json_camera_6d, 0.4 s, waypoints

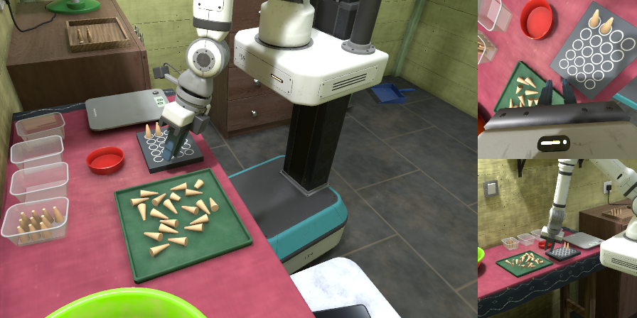R -145 -14 735, -40 79 47, 38 -33 87, 19. Base. Camera 506, 4 -78 -62
{"arm": {"position": [-0.145, -0.014, 0.735], "rotation": [-0.834, -0.526, 0.168, 0.380, -0.326, 0.866], "gripper": 0.019}, "base": [0.000, 0.000, 0.000]}

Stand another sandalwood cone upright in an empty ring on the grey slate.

{"arm": {"position": [-0.127, 0.047, 0.658], "rotation": [-0.804, -0.043, 0.593, 0.575, -0.309, 0.757], "gripper": 0.019}, "base": [0.000, 0.000, 0.000]}
